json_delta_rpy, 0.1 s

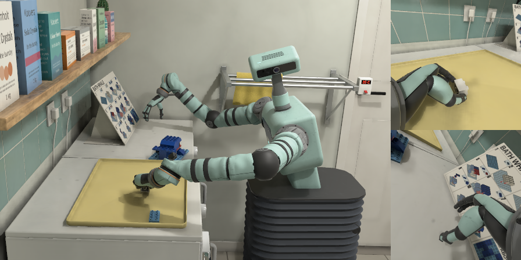R 640 -413 927, -1 0 -100, 86 51 -1, 64, tips 13 1 104, 18 78 105, 3 78 105. L 620 293 881, -4 -71 -70, -100 6 0, 15, tips 12 -21 104, 13 -59 105, 6 -37 53. Base. Camera 497 1695 1527, -3 -95 -30, -100 2 4

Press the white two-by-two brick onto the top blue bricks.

{"left": {"position": {"x": 0.2, "y": 0.0, "z": -1.2}, "grip": 0.00}}
